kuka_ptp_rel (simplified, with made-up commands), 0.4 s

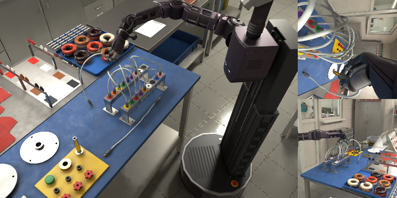R joints 102 32 -104 63 -46 38 81, 692 -91 286, 72 8 -69, -11 99 0, 11, tips 12 26 105, 21 48 105, 5 50 104, -8 36 47, -18 35 42. Torso joints 742. Base. Camera 578 936 1077, -5 -68 -73, -100 7 0

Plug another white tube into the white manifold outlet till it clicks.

PTP_REL {A1 -10.63, A2 8.90, A3 12.40, A4 0.56, A5 6.18, A6 8.09, A7 -25.82}
GRIP(0.0)
